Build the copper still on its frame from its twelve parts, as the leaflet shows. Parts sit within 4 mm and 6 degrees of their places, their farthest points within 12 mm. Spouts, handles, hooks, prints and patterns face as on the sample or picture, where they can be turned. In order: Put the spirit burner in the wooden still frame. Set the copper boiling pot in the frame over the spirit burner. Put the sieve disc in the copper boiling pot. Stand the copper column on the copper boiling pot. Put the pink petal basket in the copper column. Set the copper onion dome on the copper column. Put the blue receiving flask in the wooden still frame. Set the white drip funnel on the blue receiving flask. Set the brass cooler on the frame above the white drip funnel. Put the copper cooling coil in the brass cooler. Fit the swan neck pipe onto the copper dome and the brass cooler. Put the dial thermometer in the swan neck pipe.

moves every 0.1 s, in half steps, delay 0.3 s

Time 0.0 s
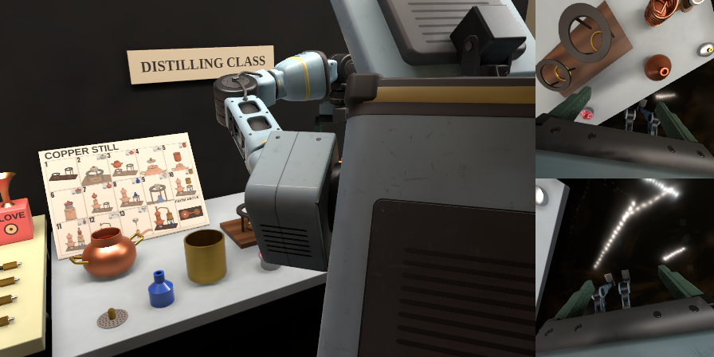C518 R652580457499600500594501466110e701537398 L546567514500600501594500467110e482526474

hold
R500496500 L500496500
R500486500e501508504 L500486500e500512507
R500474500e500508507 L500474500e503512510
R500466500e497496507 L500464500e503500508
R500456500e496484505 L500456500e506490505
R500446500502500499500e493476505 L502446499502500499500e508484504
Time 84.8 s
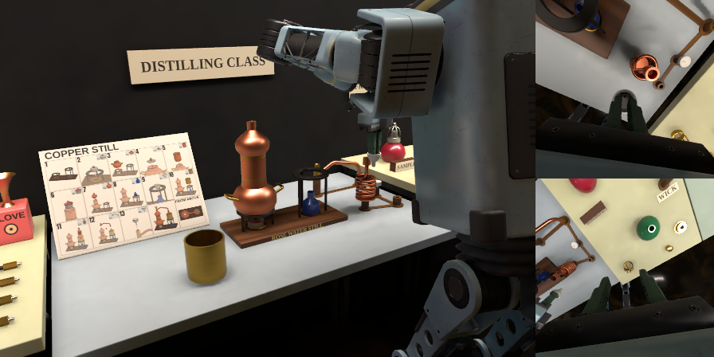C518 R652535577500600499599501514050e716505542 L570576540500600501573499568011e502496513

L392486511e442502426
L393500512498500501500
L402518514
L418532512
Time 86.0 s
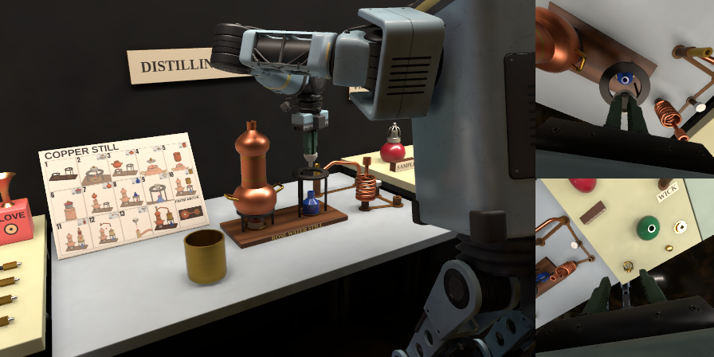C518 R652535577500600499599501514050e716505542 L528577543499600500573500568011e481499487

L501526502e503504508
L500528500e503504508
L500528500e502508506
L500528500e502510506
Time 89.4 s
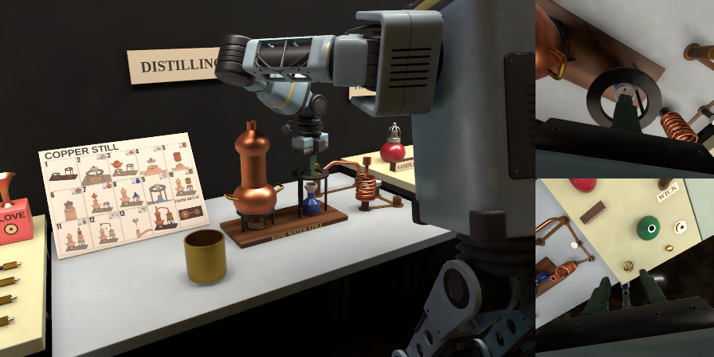C518 R652535577499600499599501514050e716505542 L528591543499600500573500568000e482503489

L462444419500506500540
L457456413500506500540
L453468411497506500540
L449476411497506500540
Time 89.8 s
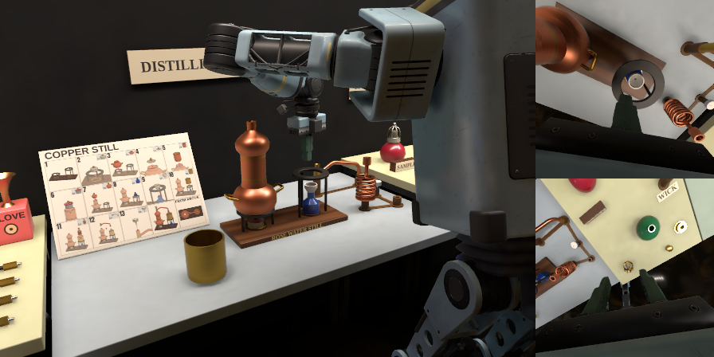C518 R652535577499600499599501514050e716505543 L523575532499600501576500565010e475500472

L443484413500508500540
L437494415500508500540
L430508420498506501535
L425520426498506501500e534550387
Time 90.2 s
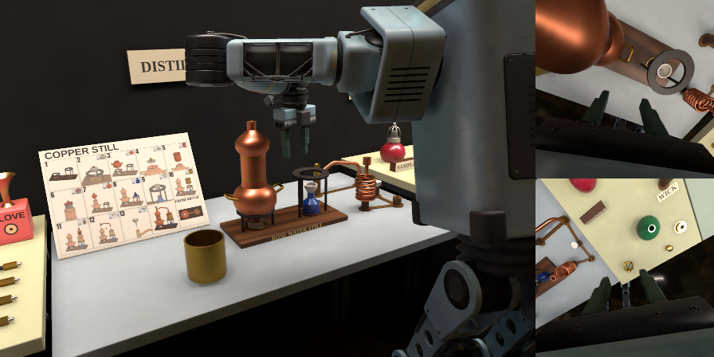C518 R652535577499600499599501514050e716505543 L513569513500600501579500562068e472509443

L424526432500506500500e540544398
L423532434500506500500e544534407
L425536433498506501500e543524420
L425536433498506501500e543518430
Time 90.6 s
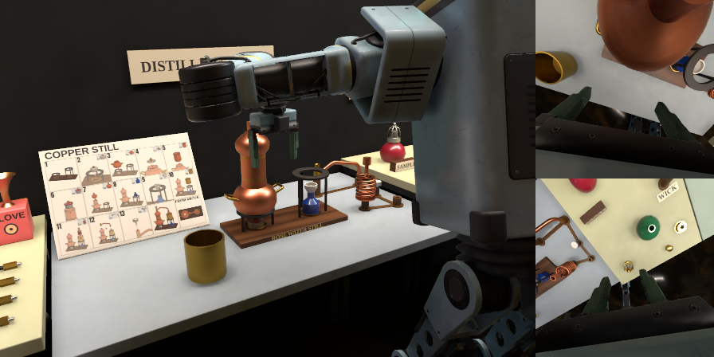C518 R652534577499600499599501514050e716505542 L497571495500600501582499557110e479520418

L426538435500506500500e541512441
L425542436501506502500e537504452
L426544438500506503500e531502461
L430546440500508503500e527506469
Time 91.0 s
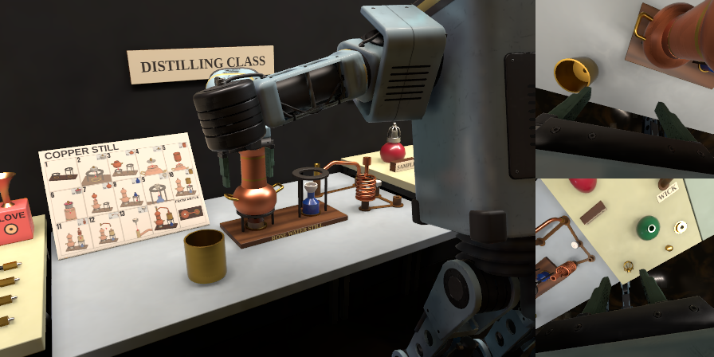C518 R652534577499600500599501514050e716505542 L481579480501600500584499554110e489524402

L439552445500506500500e519506479
L449550456500504500500e512508489
L466542470498504501500
L483530487
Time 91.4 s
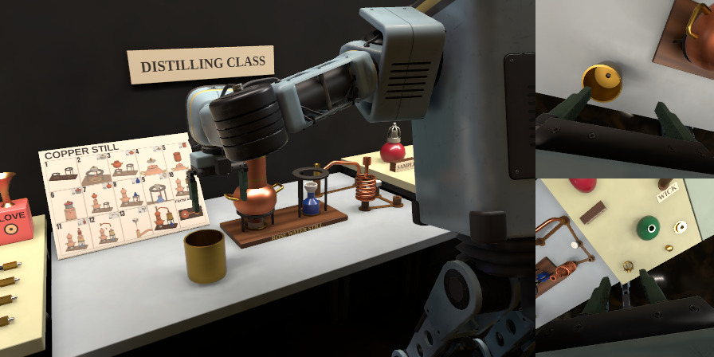C518 R652534577499600500599501514050e716505542 L465589466500600500587500549110e494525395

L495516496
hold
hold
L500512500
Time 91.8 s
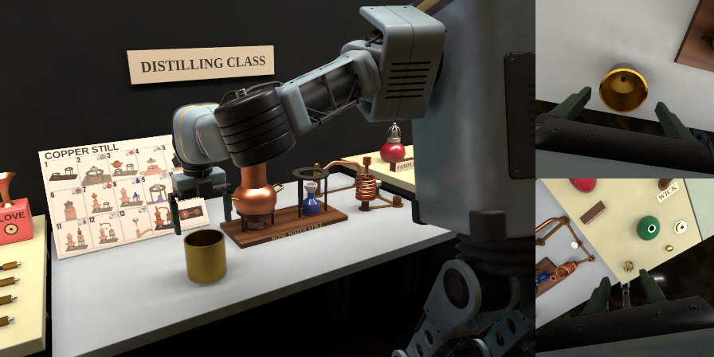C518 R652535577499600499599501514050e716505542 L459597461500600500588500547110e495526395

L500528500500502500500
L500540500
L500546500e501516504
L500542500
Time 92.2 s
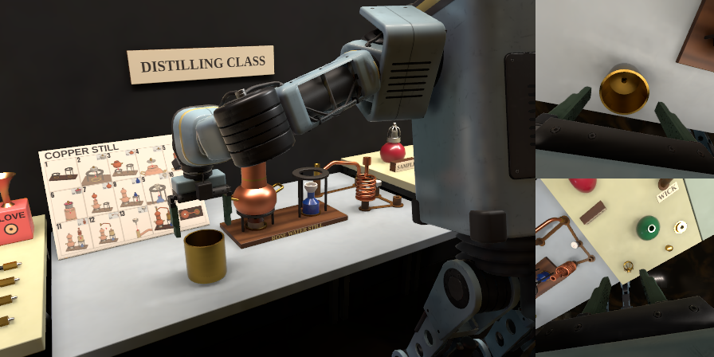C518 R652535577499600499599501514050e716505542 L459599461500600500588500547110e494526395

L500532500
L500518500
hold
hold
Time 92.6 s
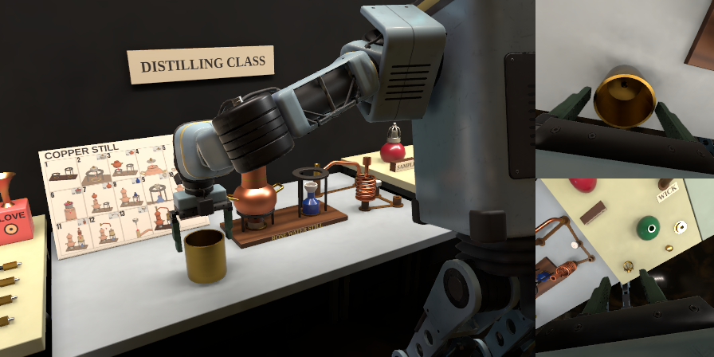C518 R652535577499600499599501514050e716505542 L459608461500600500589500546110e494529397

L500498500501500502460
L500500500500500500460
L500500500500500500460
L500500500500500500460
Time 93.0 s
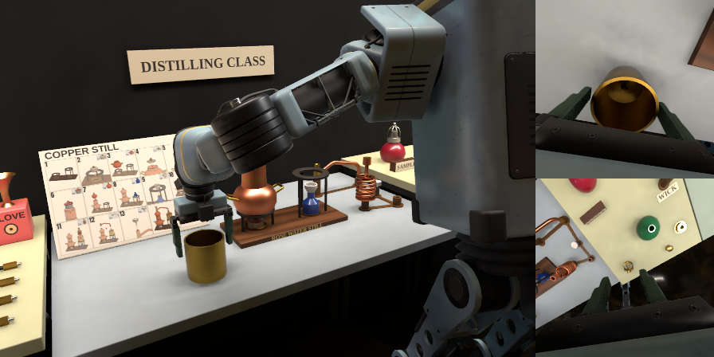C518 R652535577500600499599501514050e716505542 L459610461500600500589500546110e494529397

L500500500500500500490
L500500500500500500490
L500500500500500500490
hold
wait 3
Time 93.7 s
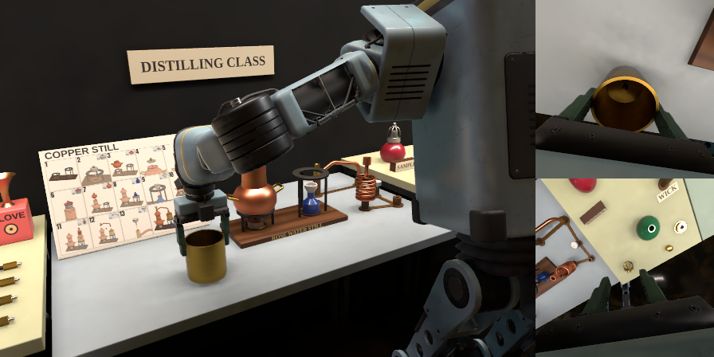C518 R652535577500600499599501514050e716505542 L459610461500600500589500546093e494529397

L500488500
L501470502
L508444504e506488488
L513420508e508488487
L523406515e505482489
L535404524e499484496
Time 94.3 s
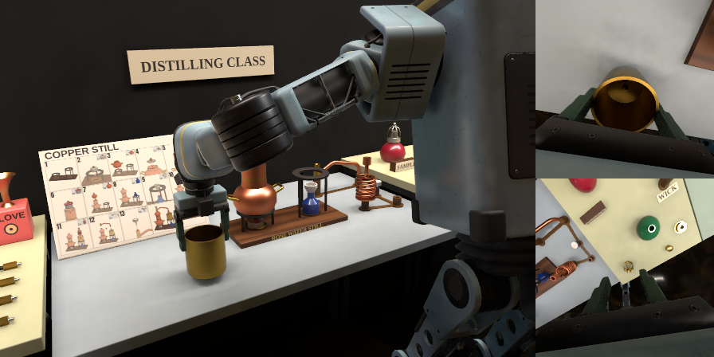C518 R652535577500600499599501514050e716505542 L460603461500600500589500546093e494527396

L545406532
L550412535
L558420537e483490517
L563424543e477496526
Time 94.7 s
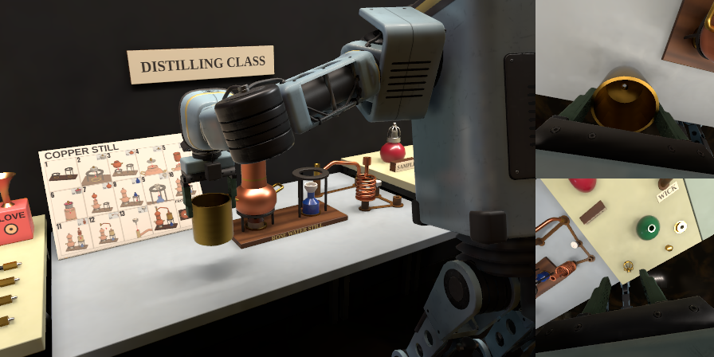C518 R652534577500600500599501514050e716505542 L467582466499600500589500547093e495524394

L565426547e468478535
L565428547e463462541
L565430549e459452546
L567434553
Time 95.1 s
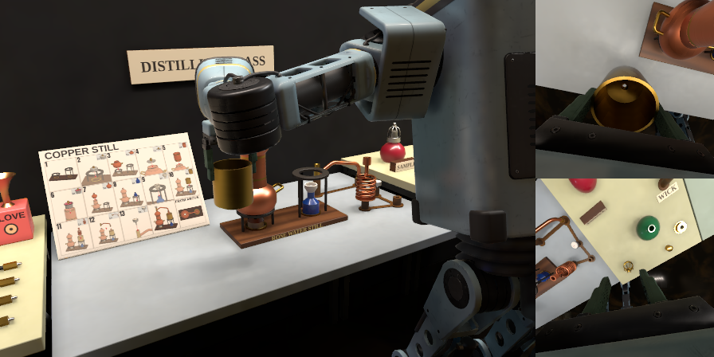C518 R652535577500600499599501514050e716505542 L480565475499600500588501547093e489520399

L570438556
L568440557
L568444564
L569454569
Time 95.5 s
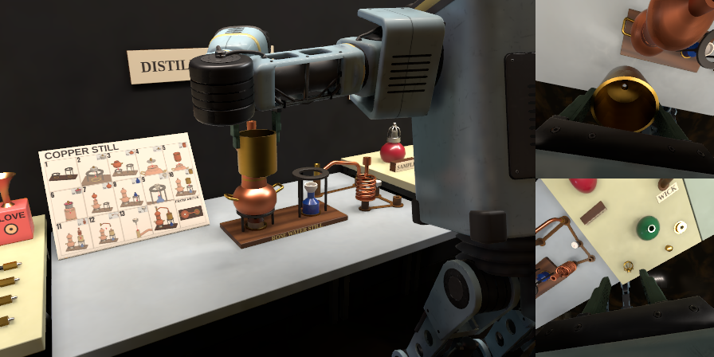C518 R652535577500600499599501514050e716505542 L495550487499600500588501547093e480512413

L566472575
L562492583
L556514588
L548532588
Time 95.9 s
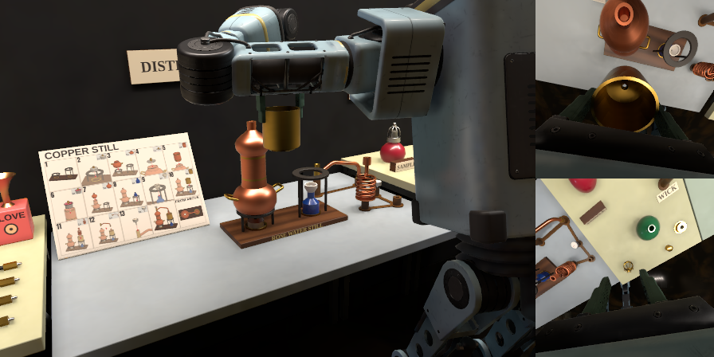C518 R652535577500600499599500514050e716505542 L509541502499600500589500547093e472506438

L540548587
L533558584e513500587
L531566581502498499500e518502580
L528568576
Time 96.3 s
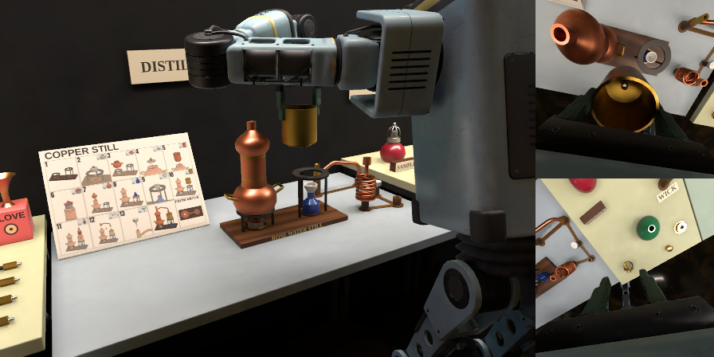C518 R652535577500600499599500514050e716505542 L520547521499600500588500547093e473504462

L523568567
L517568554
L510554535
L502536516
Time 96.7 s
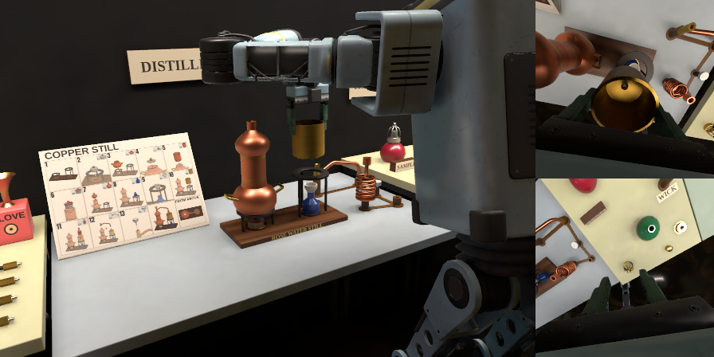C518 R652535577500600499599501514050e716505542 L527561538500600500588500547093e477506479

L498516504
hold
hold
hold
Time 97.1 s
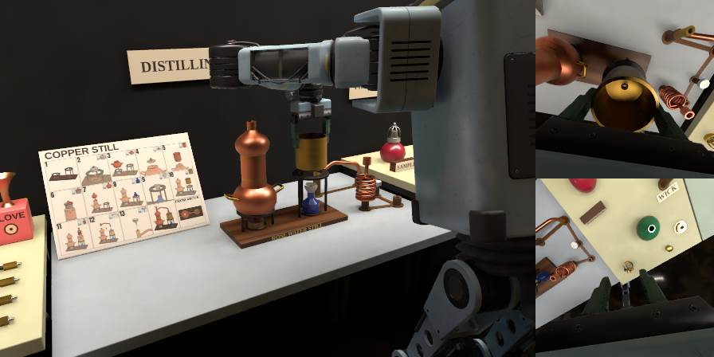C518 R652535577500600499599501514050e716505542 L528570543500600501588500547093e479509484

L498504501498500501500
L498510501
L500514500
L499514498
L499514498
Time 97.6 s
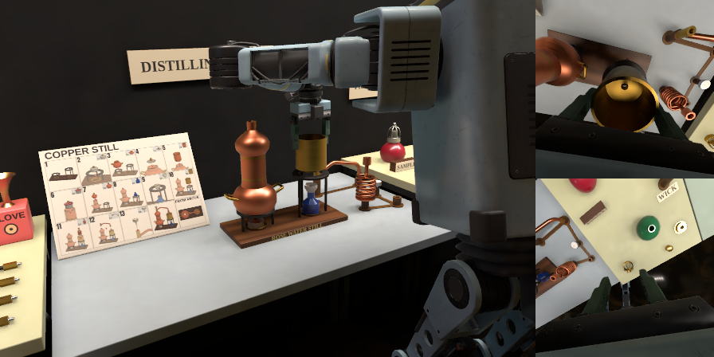C518 R652535577500600499599501514050e716505542 L528570543499600500588500547093e479509484

L500512500
hold
hold
hold
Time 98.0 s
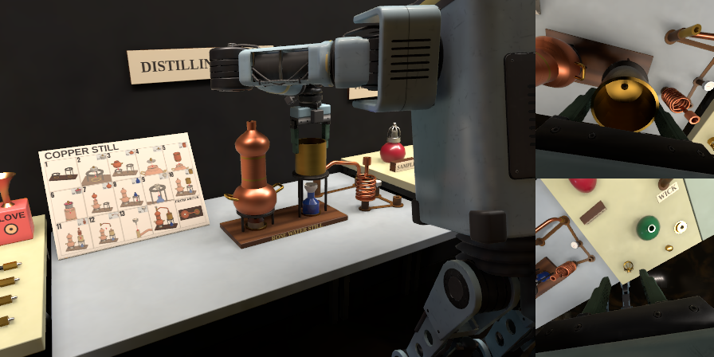C518 R652535577500600499599501514050e716505542 L528574543499600500588500547093e479511484

L500502500500500500517
hold
hold
hold
L500500500
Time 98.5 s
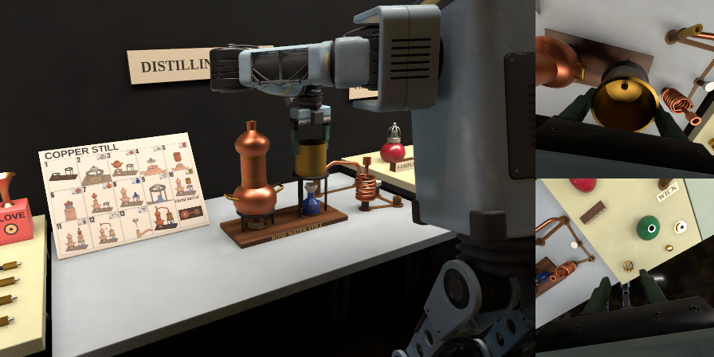C518 R652535577500600499599501514050e716505542 L528574543499600501588501547102e479511484

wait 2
L500488500
L500472500
L503454500
L510442503e502474506
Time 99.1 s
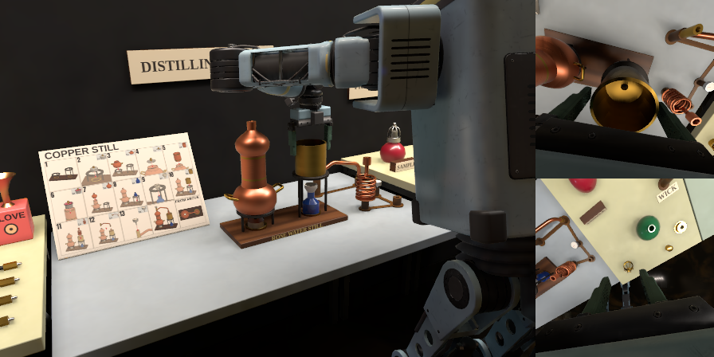C518 R652535577500600499599501514050e716505542 L528574543499600500588501547110e479510484

L536440506e510472525
L565446508500502500460e523476545
L587466514500502500460
L599490518498500501460
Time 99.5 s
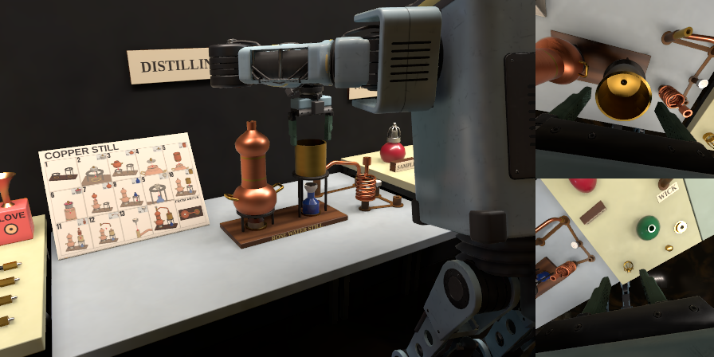C518 R652535577500600499599501514050e716505543 L530563543499600501588500547110e480506486

L603514520497500500463
L598528523
L591544531e563514568
L582556532
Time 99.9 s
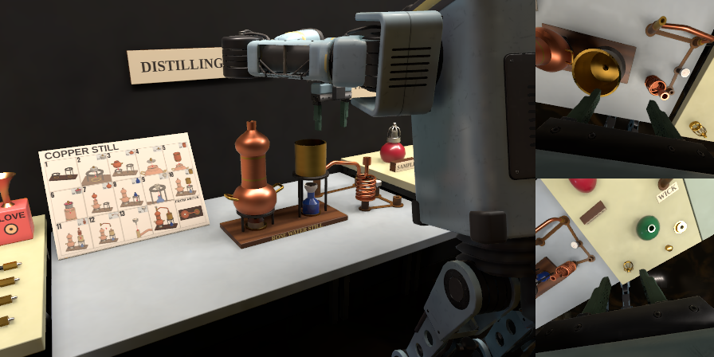C518 R652535577500600499599501514050e716505543 L549558546499600500588501547065e490504502

L567564531
L550566525
L528552515
L512534506
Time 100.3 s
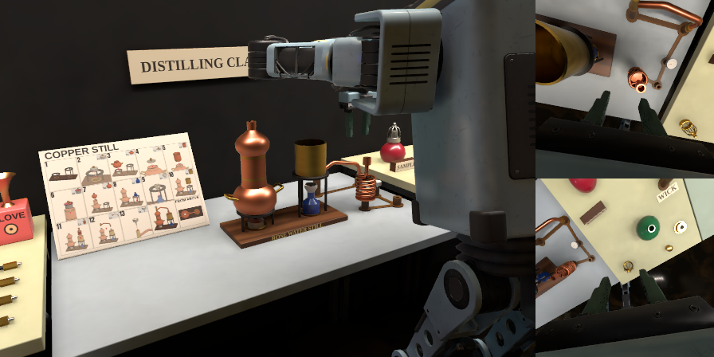C518 R652535577500600499599501514050e716505543 L569568553499600500588501547050e504509516

L501516502
hold
hold
hold
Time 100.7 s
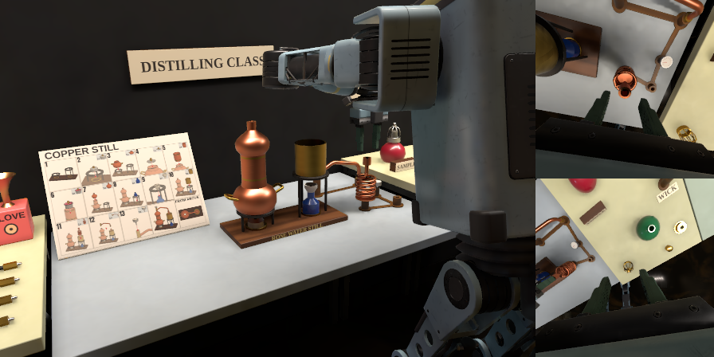C518 R652535577500600499599501514050e716505543 L574578556499600500588501547050e508514518

L500512500
L500524500502500499500
L502536499
L500540500
